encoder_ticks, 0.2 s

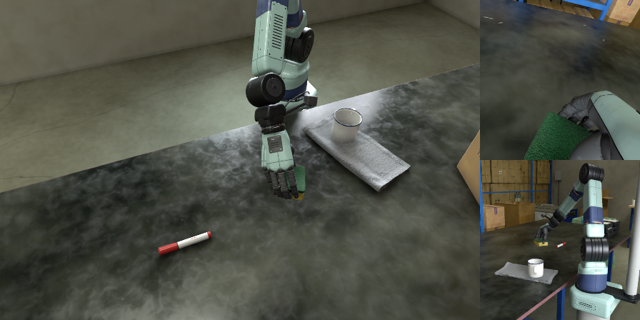R joints 54 25 20 106 45 20 -43, 510 -251 112, 16 30 -94, 89 -46 0, 79, tips 16 -2 124, 21 93 125, 4 92 125, -13 90 122, -27 86 110. Camera 1011 -604 803, -64 27 -72, 38 92 0
2665,2335,2275,3258,2559,2279,1559,79,16,-2,124,21,93,125,4,92,125,-13,90,122,-27,86,110

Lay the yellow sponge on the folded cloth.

2674,2305,2337,3314,2583,2281,1501,64,15,3,124,22,92,126,4,90,125,-12,87,122,-28,90,109
